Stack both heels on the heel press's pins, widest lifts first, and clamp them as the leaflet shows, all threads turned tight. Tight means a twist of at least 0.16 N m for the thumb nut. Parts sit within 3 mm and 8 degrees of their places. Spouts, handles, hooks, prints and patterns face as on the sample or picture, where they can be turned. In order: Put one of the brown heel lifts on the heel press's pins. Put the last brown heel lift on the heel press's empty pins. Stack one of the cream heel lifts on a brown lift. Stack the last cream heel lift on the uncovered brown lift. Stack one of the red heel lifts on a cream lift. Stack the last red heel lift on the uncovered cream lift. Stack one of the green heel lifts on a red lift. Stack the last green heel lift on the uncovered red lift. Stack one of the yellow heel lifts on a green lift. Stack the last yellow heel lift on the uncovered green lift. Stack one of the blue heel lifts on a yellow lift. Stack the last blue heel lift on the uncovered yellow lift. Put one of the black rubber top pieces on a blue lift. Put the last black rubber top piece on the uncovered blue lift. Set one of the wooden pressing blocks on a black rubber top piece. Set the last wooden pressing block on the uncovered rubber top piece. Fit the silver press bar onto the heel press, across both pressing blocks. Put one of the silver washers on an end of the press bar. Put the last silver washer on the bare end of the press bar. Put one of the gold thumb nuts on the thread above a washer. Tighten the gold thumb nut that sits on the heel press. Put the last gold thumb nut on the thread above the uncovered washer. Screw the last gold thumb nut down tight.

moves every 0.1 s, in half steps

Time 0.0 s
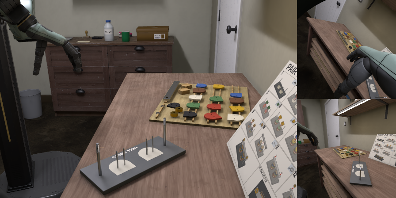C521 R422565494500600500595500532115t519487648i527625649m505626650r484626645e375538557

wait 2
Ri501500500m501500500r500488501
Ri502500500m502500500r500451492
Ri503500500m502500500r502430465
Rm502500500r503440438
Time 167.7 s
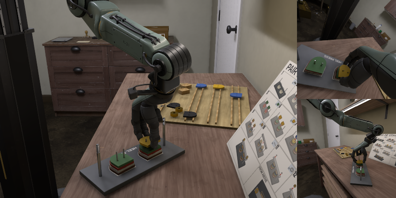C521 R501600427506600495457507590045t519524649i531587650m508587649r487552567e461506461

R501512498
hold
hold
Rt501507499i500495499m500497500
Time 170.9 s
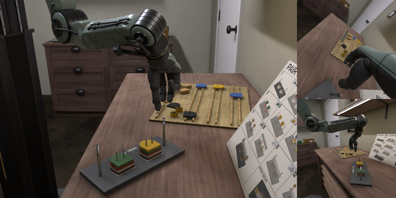C521 R514582458504600495540503592059t519516649i531595650m508595650r487548579e441528485

R546496599503526500500
R548496597504522498500
R549496596503520497500
R552496596501520498500
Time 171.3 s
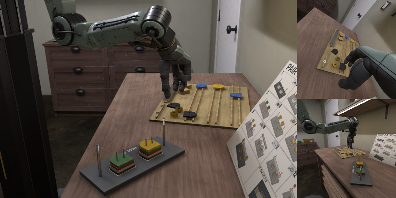C521 R524581479503600496555502583059t519516649i531595650m508595650r487548579e437532497

R553496594503520500500
R555496596504520498500
R556496594503522497500
R557496593501522498500
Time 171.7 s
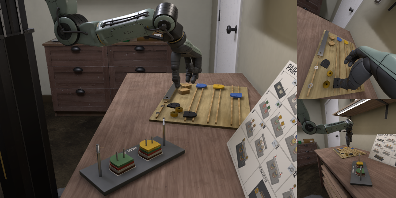C521 R536580501502600497569501573059t519516649i531595650m508595650r487548579e437533504

R557496593501522498500
R557496593501524498500
R559496591501526498500
R561496591503528497500
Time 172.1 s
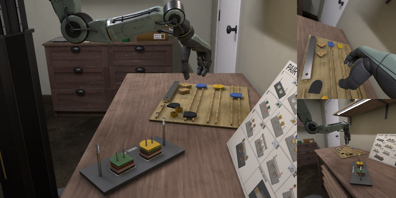C521 R549579521501600498581501558059t519516649i531595650m508595650r487548579e441532510

R563496589503530497500
R564496588501530498500
R565494589501530498500
R565498589501532498500
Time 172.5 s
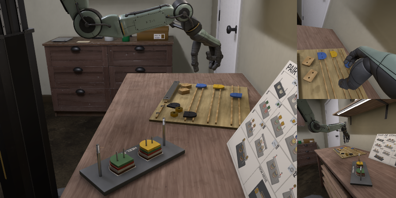C521 R562578541500600499593500537059t519516649i531595650m508595650r487548579e449529517

R567502588501534498500
R567504585501534498500
R562508581498532499500
R559514575498530499500
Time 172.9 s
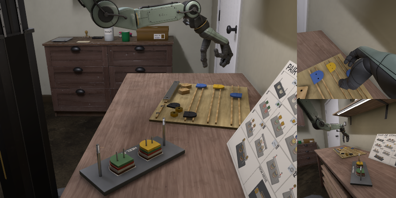C521 R576579560499600500599501512059t519516649i531595650m508595650r487548579e462522527

R549524562501524498500
R540532546500518497500
R526530528498512499500
R512522513498506499500
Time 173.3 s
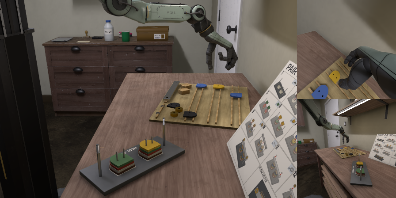C521 R584585569499600500600501499059t519516649i531595650m508595650r487548579e473512536

R503516503
R500510500
hold
hold
hold
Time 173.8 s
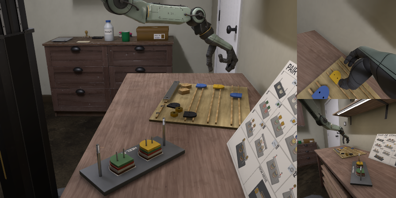C521 R584587569500600500600500499059t519516649i531595650m508595650r487548579e474511537

R500502500
R500514500e500512500
R500530500e500530500
R500542500e500540500
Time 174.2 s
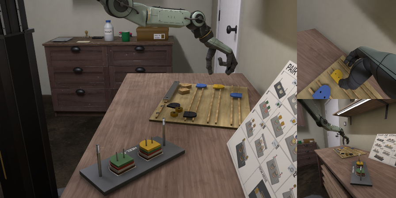C521 R584592569500600500600500499059t519516649i531595650m508595650r487548579e475514537

R502544501e500540500
R500540500e500542500
R500526500e498536499
R500510500
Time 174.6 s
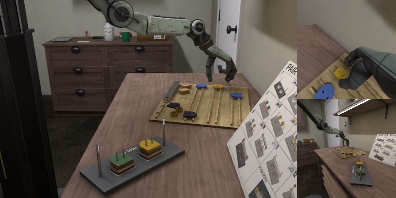C521 R584600569500600500600500499059t519516649i531595650m508595650r487548579e475523537

hold
hold
hold
R500502500
R500512497
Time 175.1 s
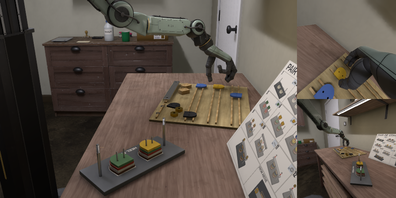C521 R584600569500600500600500499059t519516649i531595650m508595650r487548579e475523537

R500522497
R501528498502498501500
R501528498
R498526499
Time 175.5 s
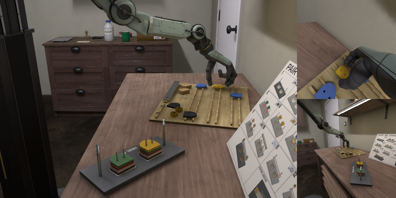C521 R584605569499600500600501500059t519516649i531595650m508595650r487548579e477520537

R499518502
R500508500
hold
hold
